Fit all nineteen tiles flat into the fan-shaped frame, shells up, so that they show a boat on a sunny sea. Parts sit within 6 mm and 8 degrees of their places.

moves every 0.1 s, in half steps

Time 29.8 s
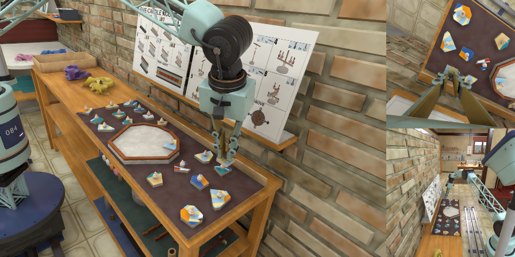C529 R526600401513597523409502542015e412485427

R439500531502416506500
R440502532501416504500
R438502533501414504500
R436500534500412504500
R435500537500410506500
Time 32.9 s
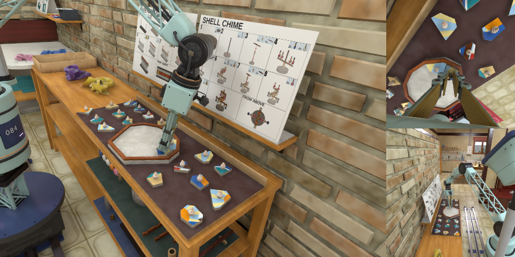C529 R479613427475597506478500402015e407465449

R506506498
hold
hold
R500500500500500500500
hold
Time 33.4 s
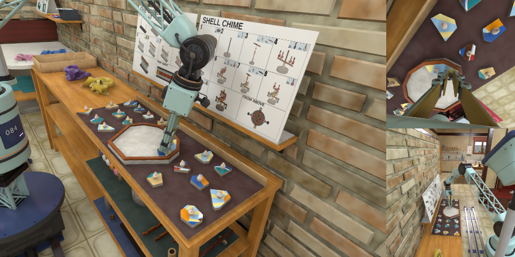C529 R480614427474596506479501402015e408466448

hold
hold
R500500500500500500512
hold
hold
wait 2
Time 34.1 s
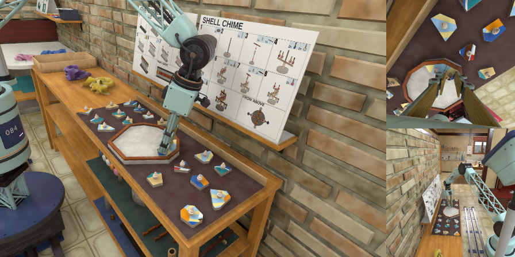C529 R480614427474596506479501402028e408466448

hold
R500498500
R500484500
R504466499499500498500
R511454496499496496500
R522454496499486496500
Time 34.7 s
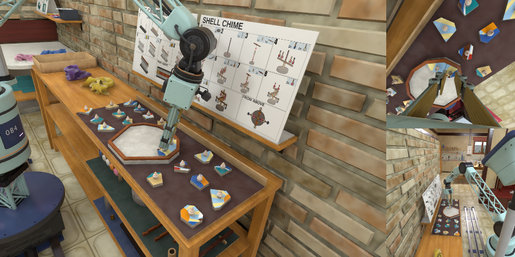C529 R481608426476597505480500402028e406463449

R551466497499464487500
R581480498499442477500
R596494503500432474500
R604502506503428471500
R588508506508432471500
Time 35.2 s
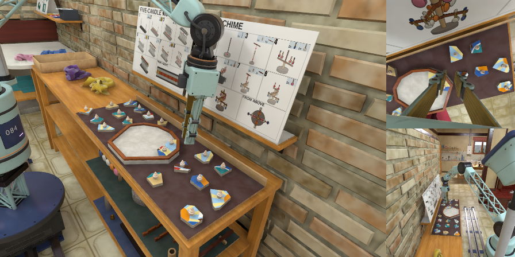C529 R502603427493600499532501405028e407463453

R567514506511438474500
R552522505514442475500
R536526503513450478500
R520522501512460482500
R509516501508478488500
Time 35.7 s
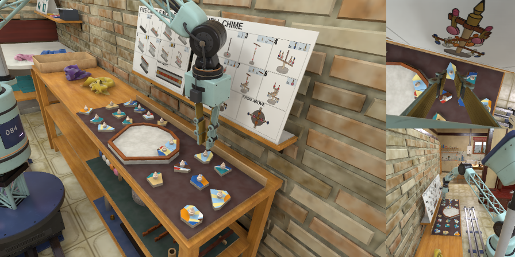C529 R515608428508599510575501433028e409467448

R502512499504494494500
hold
hold
hold
hold
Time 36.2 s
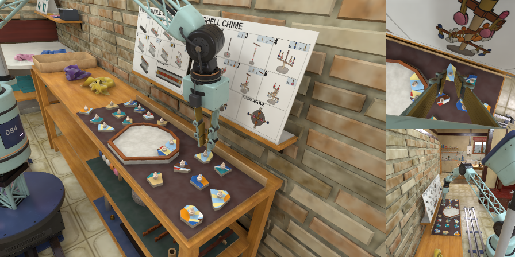C529 R515609428510599512576500436028e408467447

R500512500
R500522500
R502530499
R502528499
R500526500
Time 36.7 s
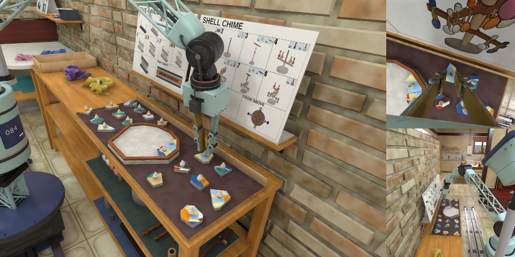C529 R515615428510599512576500435028e410470446

R500520500
R500512500
R500508500
hold
hold
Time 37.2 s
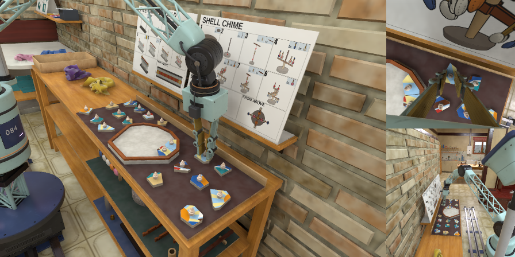C529 R515618428510599512576500435028e411472446

hold
R500500500500500500472
hold
hold
hold
hold
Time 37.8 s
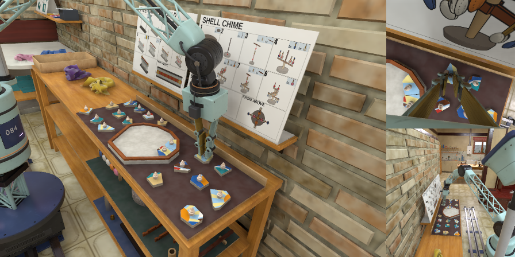C529 R515618428510599512576500435016e411472446

hold
R500498500
R500482500
R498462501
R490440506500506500500
R481432512501518502500
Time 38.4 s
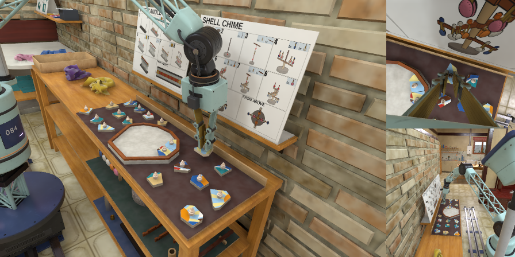C529 R514609429511599512574500432016e408467447

R466440522501540502500
R454456531501560502500
R451474534501568502500
R455486533499566503500
R457498532500562504500
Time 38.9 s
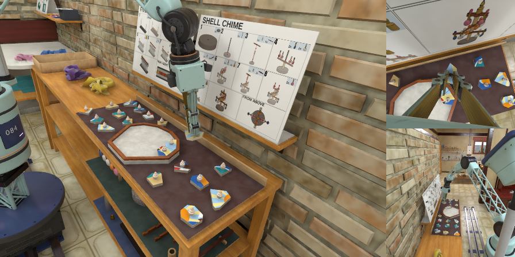C529 R502600437517598504525500403016e396449456

R458498530500560504500
R458498530501560504500
R460498529501560504500
R460500529501560502500
R459500531501558502500
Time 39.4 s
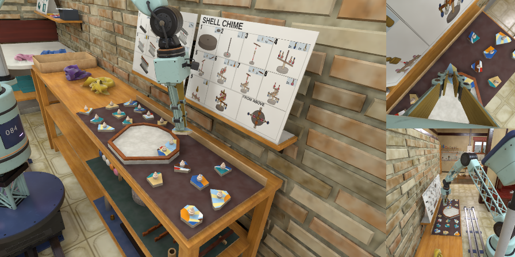C529 R492600444517599496473501404016e390440464

R457502532499558503500
R455508533500552504500
R451520534500538504500
R454532531501524502500
R471536520501512502500
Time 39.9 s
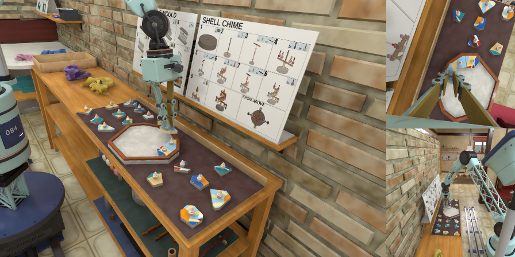C529 R478606454513599489435500424016e387436472

R488530507
R497520503
R498510501
hold
hold
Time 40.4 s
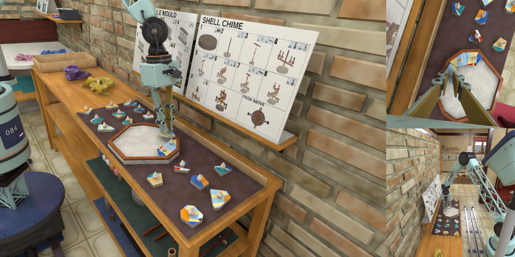C529 R477609454512599490435500424016e389438472

hold
R502502499
R502506499
R500510500
R500510500
R500510500
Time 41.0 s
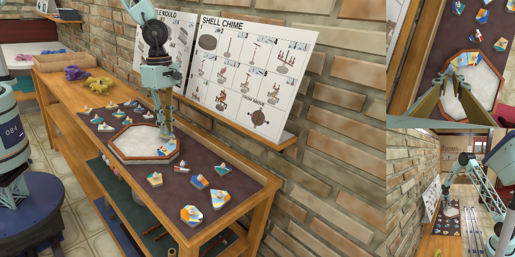C529 R478611454512599490435500424016e390439472

R498510501
R500510500
R504508500
R506506500
R506504500
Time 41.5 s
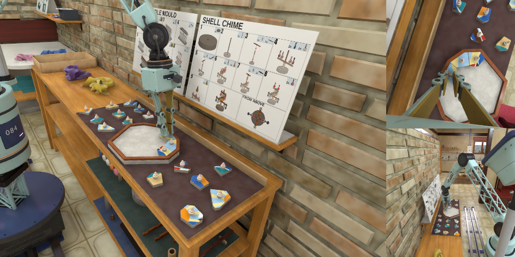C529 R478614454512599490435500424016e392441472

R504504499
hold
hold
R502500499500500500511
hold
